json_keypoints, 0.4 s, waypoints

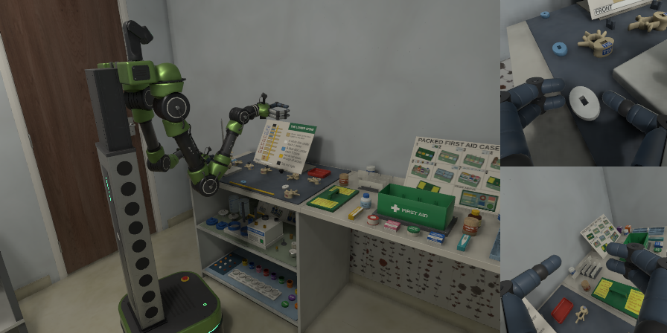R 618 -295 1245, 81 -58 -6, -58 -78 -25, 55, tips 0 -37 135, 12 35 135, -12 36 136. L 583 381 821, 87 -17 -47, -29 -94 -19, 44, tips 0 31 129, 12 -30 131, -12 -30 130. Base. Camera -383 -1523 1507, 50 80 -32, 83 -55 -6
{"right": {"points": [520.7, -224.9, 1252.2, 639.6, -265.7, 1254.1, 596.3, -324.0, 1235.3], "thumb": [0.0, -36.6, 134.6], "index": [11.5, 35.3, 135.4], "middle": [-11.5, 35.6, 135.8]}, "left": {"points": [479.3, 402.3, 877.4, 573.8, 351.6, 814.8, 592.5, 411.3, 827.2], "thumb": [0.0, 31.3, 129.2], "index": [11.5, -29.6, 130.7], "middle": [-11.5, -29.5, 130.4]}, "base": [0.0, 0.0, 0.000]}

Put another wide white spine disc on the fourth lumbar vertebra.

{"right": {"points": [520.6, -224.7, 1252.4, 639.5, -265.5, 1254.4, 596.1, -323.8, 1235.5], "thumb": [0.0, -36.6, 134.7], "index": [11.5, 35.1, 135.1], "middle": [-11.5, 35.5, 135.7]}, "left": {"points": [481.3, 401.4, 873.5, 576.0, 351.4, 810.9, 594.3, 410.0, 823.1], "thumb": [0.0, 29.6, 129.5], "index": [11.5, -27.7, 130.8], "middle": [-11.5, -27.5, 130.3]}}
